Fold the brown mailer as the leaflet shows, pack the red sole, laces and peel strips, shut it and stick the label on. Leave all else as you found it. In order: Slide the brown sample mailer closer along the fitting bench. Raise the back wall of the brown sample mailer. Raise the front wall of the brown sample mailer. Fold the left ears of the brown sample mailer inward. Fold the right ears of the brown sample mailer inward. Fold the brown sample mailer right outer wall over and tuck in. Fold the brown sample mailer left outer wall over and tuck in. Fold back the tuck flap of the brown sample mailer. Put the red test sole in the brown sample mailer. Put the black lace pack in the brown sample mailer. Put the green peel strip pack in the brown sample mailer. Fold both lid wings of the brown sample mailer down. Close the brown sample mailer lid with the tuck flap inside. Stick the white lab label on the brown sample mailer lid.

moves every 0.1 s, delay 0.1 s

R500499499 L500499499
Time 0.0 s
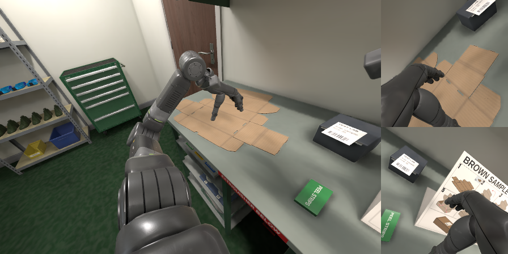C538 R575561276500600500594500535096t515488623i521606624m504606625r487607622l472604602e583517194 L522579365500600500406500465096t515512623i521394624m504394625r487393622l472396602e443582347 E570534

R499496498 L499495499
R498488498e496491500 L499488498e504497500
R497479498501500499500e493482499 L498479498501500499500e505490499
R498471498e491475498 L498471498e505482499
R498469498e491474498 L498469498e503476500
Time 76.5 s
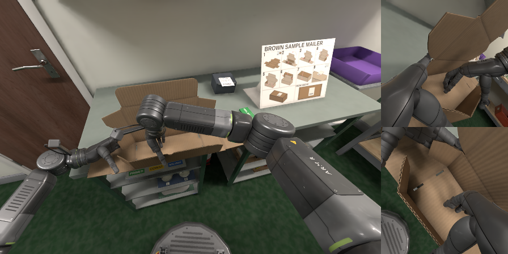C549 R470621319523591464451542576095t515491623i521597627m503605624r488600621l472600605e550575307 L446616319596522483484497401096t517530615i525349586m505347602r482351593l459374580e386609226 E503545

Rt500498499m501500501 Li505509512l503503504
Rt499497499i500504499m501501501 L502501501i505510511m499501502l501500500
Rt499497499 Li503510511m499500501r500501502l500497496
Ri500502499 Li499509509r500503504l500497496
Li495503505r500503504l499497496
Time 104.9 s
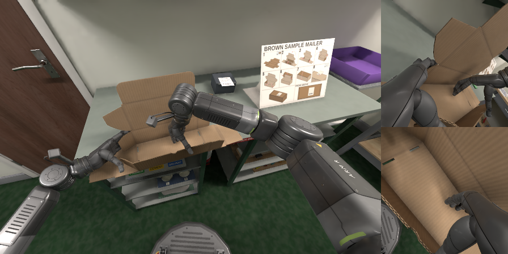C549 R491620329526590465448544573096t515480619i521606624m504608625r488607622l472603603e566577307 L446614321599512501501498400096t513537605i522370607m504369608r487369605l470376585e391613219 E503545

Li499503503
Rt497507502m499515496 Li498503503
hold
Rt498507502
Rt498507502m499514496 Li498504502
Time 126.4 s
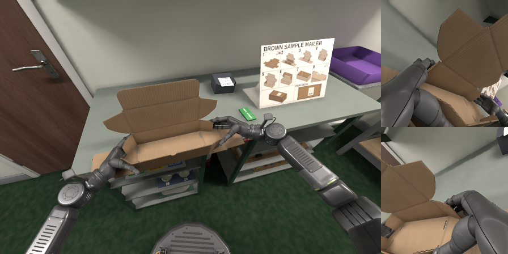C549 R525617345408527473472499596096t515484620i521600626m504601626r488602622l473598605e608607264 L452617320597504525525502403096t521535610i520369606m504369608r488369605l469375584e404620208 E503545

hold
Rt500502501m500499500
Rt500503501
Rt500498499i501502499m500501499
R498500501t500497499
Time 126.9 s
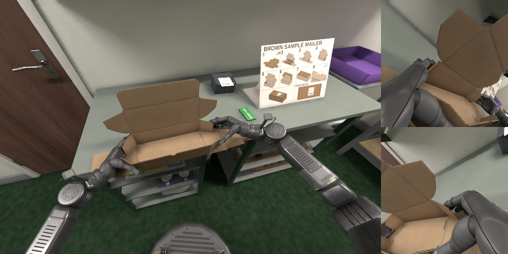C549 R524617345408527473472499596096t514484619i521596627m504600626r488602622l472600605e608607264 L452617320597504525525502403096t521535610i520369606m504369608r487369605l469375584e404620208 E503545

Rt500496498i501503499r500501500
Rt500496499i500505499m500502500
hold
Rt501499500
R497500501t502502501r500501500
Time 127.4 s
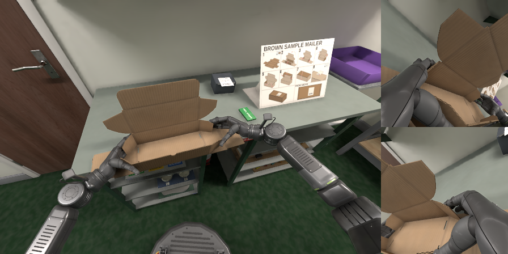C549 R524617345408527473472499596096t513478617i521600626m504603626r488603622l472600605e607607264 L452617320597504525525502403096t521535610i520369606m504369608r488369605l469375584e404620208 E503545

R496499500
R495499500
R494500500r500501500
R495500500t500501500
R495500500
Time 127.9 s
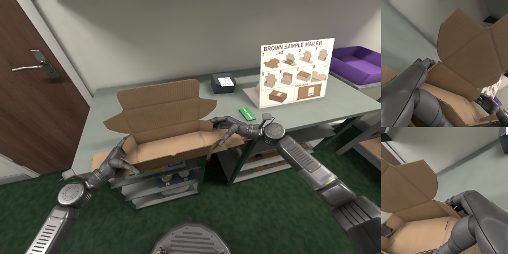C549 R523616345408527473472499596096t515480618i521602626m504603626r488604622l472600605e607607264 L452617320597504525525502403096t521535610i520369606m504369608r488369605l469375584e404620208 E503545

R495500500r500501500
R495500500e502497502
R496500500
hold
Rr500501500
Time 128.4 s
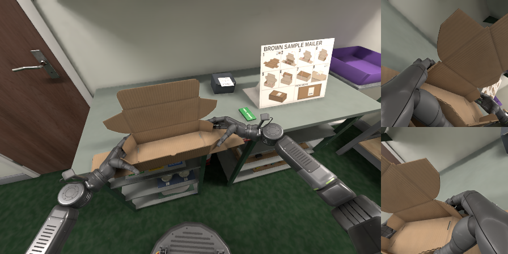C549 R521616344408527473472499596096t514479617i521602625m504603626r488606622l472600605e608606265 L452617320597504525525502403096t521535610i520369606m504369608r488369605l469375584e404620208 E503545

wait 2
R489501498
R480501495
R473502493
R473502493i501497501
R480501494
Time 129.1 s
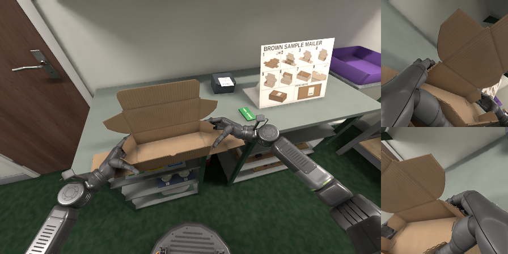C549 R515616343408527473472499596096t513476616i521604625m504604625r487606622l472600605e606607266 L452617320597504525525502403096t521535610i520370607m504369608r488369605l469375584e404620207 E503545

R488501497t502504503i500498501
hold
hold
hold
Rt502505502
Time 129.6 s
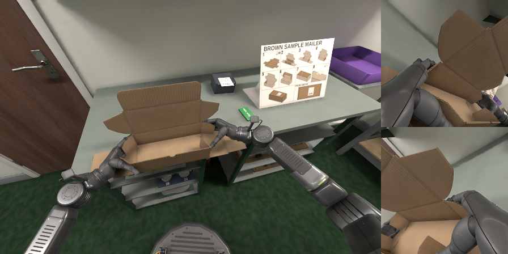C549 R512616341408527472471499596096t513475616i521603625m504604626r487606622l472600605e605607266 L452617320597504524524502403096t521535610i520371608m504369608r488369605l469375584e404620208 E503545

R494501499
R491502499
R488503498
R486503497
R486503496
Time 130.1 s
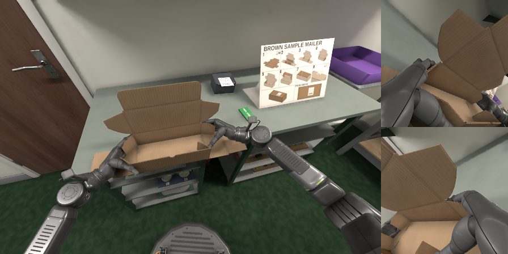C549 R510617341408527472471499596096t513477616i521602625m504604626r487606622l472600605e604608267 L452617320597504524524502403096t521535610i520371608m504369608r488369605l469375584e404620208 E503545

R486503496t502504502
R485504495t501503502i500498501m500499500r500499500
hold
R488503495t501501501
Ri500494502
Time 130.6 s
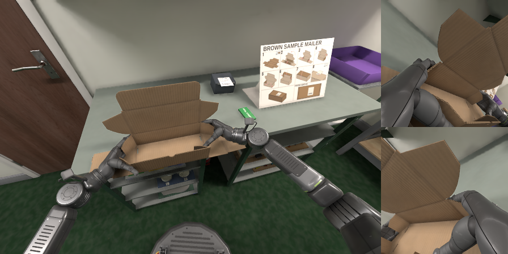C549 R508617341407527476474499597096t514483619i521606624m504603626r488605622l472600605e604608267 L451617320597505525525502403096t521535610i520371608m504369608r488369605l469375584e403619208 E503545

Rt501500500
hold
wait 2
R495502496
R505501499
R515499503
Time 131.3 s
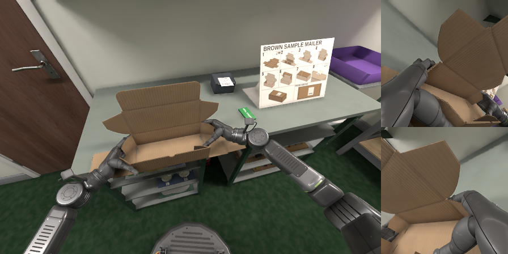C549 R508617341407527475474499597096t515484620i521606624m504603626r488605622l472600605e604608266 L452617320597505524524502403096t521535610i520371608m504369608r488369605l469375584e403619207 E503545

R524498507
R529497509t500500499
R530496510t500501500i500499500
R524497508t500503501i500499500m500499500
Ri500499500
